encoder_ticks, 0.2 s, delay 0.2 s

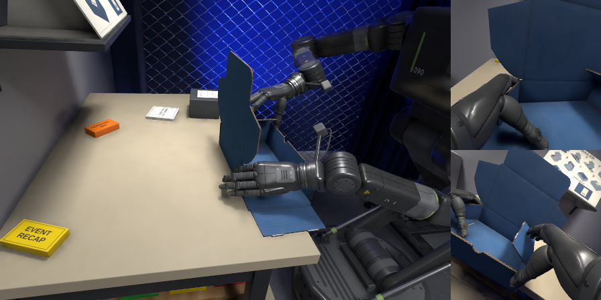R joints 65 45 -84 120 7 -62 84, 510 -89 885, 39 20 -90, 90 13 42, 96, tips 15 -12 123, 23 107 123, 4 106 125, -13 107 122, -28 103 103. L joints 20 12 -15 93 31 -36 34, 593 95 825, 38 -67 -64, -93 -24 -29, 96, tips 23 32 114, 20 -76 126, 4 -106 125, -14 -121 117, -32 -112 97. Torso joints 269. Base. Camera 780 648 1234, -19 -84 -50, -98 18 8
2793,2560,1096,3414,2129,1345,3006,96,15,-12,123,23,107,123,4,106,125,-13,107,122,-28,103,103,2277,2185,1880,3102,2396,1636,2437,96,23,32,114,20,-76,126,4,-106,125,-14,-121,117,-32,-112,97,269,0,0,2048

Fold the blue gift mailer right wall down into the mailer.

2884,2446,1044,3354,2261,1151,2885,96,15,-10,123,22,104,125,4,106,125,-13,107,122,-28,105,103,2271,2193,1868,3092,2400,1671,2410,93,2,26,115,21,-72,126,4,-106,125,-14,-121,117,-32,-112,97,268,0,0,2048
